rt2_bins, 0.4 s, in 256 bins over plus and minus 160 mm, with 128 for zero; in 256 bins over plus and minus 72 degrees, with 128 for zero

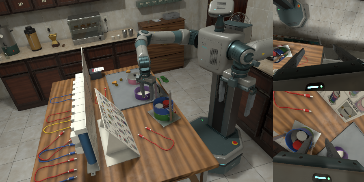R 668 -17 146, 0 0 -100, 35 -94 0, 60. L 506 501 305, 0 0 -100, 0 100 0, 128. Base. Camera 1219 963 915, -37 -76 -53, -86 49 -11

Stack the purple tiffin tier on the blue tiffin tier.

0 150 78 125 128 128 155 136 128 128 128 128 128 128 0 128 128 128
